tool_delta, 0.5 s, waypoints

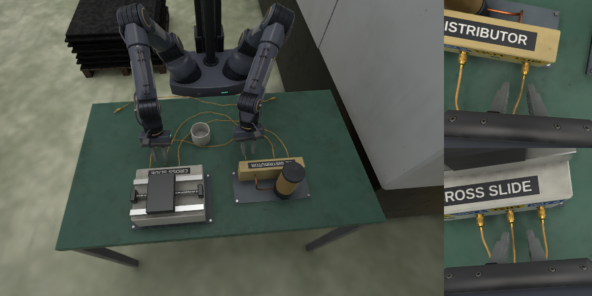R -247 852 466, 2 94 -35, -100 0 -4, 28. L 111 853 498, 6 94 -33, -99 0 -17, 28. Base. Camera 1785, 0 86 52, 100 0 0

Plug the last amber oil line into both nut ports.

R411573464490500528500 L413438465523500438500 B500500500
